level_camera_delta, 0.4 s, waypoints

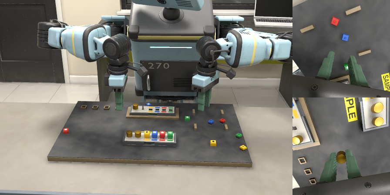R -98 543 1084, 0 100 0, -7 0 -100, 19. L 197 565 1119, -1 100 0, -60 -1 -80, 30. Base. Camera 644, -1 43 90, 100 1 0

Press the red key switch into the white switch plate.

R566505578501500499491 L566505484500517499500 B500500500
